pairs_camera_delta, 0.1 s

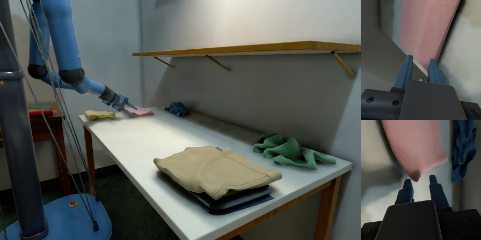R -293 -55 1439, 67 48 57, 52 -85 11, 32. L -411 -102 1608, 68 47 57, -49 86 -13, 30. Base. Camera 350, 0 -97 -25

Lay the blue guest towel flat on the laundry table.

R: position x=-2 y=-5 z=-16 rotation rx=-0.2 ry=+0.0 rz=+1.6 | L: position x=-9 y=-8 z=-9 rotation rx=-1.5 ry=-0.9 rz=+0.3 grip=+3 | base forward=+0 left=+0 turn_left=+0.0
